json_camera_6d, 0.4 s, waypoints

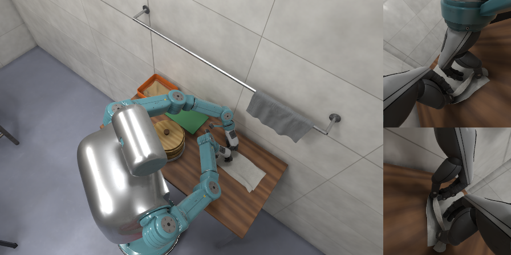R 167 170 1473, -4 51 86, 98 17 -5, 35, tips 15 22 124, 21 72 125, 4 72 125. L 211 110 1485, -5 50 86, -56 -73 39, 0, tips 15 -43 123, 22 -55 125, 4 -55 124. Base. Camera 1372, 6 -50 -87
{"right": {"position": [0.167, 0.170, 1.473], "rotation": [0.177, -0.844, 0.506, 0.983, 0.174, -0.052], "gripper": 0.035, "thumb": [0.015, 0.022, 0.124], "index": [0.021, 0.072, 0.125], "middle": [0.004, 0.072, 0.125]}, "left": {"position": [0.211, 0.110, 1.485], "rotation": [-0.830, 0.459, -0.317, -0.556, -0.733, 0.392], "gripper": 0.000, "thumb": [0.015, -0.043, 0.123], "index": [0.022, -0.055, 0.125], "middle": [0.004, -0.055, 0.124]}, "base": [0.000, 0.000, 0.000]}

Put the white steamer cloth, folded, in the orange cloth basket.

{"right": {"position": [0.169, 0.170, 1.473], "rotation": [0.167, -0.846, 0.505, 0.985, 0.166, -0.048], "gripper": 0.041, "thumb": [0.015, 0.019, 0.124], "index": [0.021, 0.075, 0.125], "middle": [0.004, 0.075, 0.125]}, "left": {"position": [0.211, 0.111, 1.486], "rotation": [-0.827, 0.462, -0.321, -0.560, -0.729, 0.394], "gripper": 0.000, "thumb": [0.017, -0.058, 0.117], "index": [0.020, -0.044, 0.120], "middle": [0.004, -0.051, 0.123]}, "base": [0.000, 0.000, 0.000]}
